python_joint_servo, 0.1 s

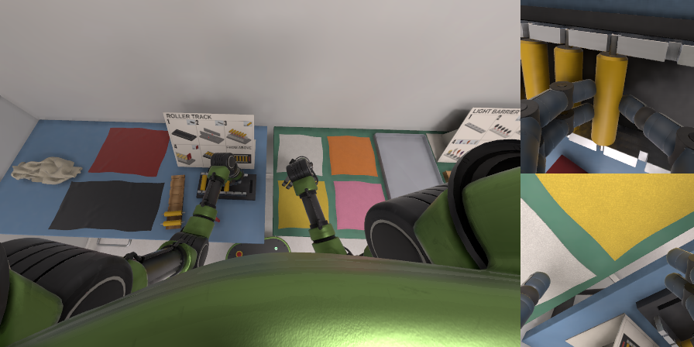R joints -7 -17 112 -28 -64 -123, 427 -212 927, 10 10 -99, -75 67 -1, 99, tips 0 -59 145, 12 58 147, -12 57 146. L joints -20 4 81 18 -83 98, 466 100 855, 7 37 -93, -17 -91 -38, 18, tips 0 18 145, 12 -17 146, -12 -17 147. Torso joints 781. Base. Head -9 66. Camera 92 -10 1764, 40 -6 -91, -15 -99 0
right.servo_j([-0.125, -0.293, 1.957, -0.485, -1.116, -2.144])
right.gripper.move(0.099)
right.move_thumb(0.000, -0.059, 0.145)
right.move_index(0.012, 0.058, 0.147)
right.move_middle(-0.012, 0.057, 0.146)
left.servo_j([-0.350, 0.075, 1.420, 0.309, -1.442, 1.702])
left.gripper.move(0.018)
left.move_thumb(0.000, 0.018, 0.145)
left.move_index(0.012, -0.017, 0.146)
left.move_middle(-0.012, -0.017, 0.147)
torso.move(0.781)
base.move(0.000, 0.000, 0.000)
head.move(-0.149, 1.149)

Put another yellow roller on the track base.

right.gripper.move(0.100)
right.move_middle(-0.012, 0.058, 0.146)
left.servo_j([-0.349, 0.075, 1.420, 0.309, -1.440, 1.702])
left.gripper.move(0.003)
left.move_thumb(0.000, 0.010, 0.142)
left.move_index(0.012, -0.012, 0.144)
left.move_middle(-0.012, -0.010, 0.144)
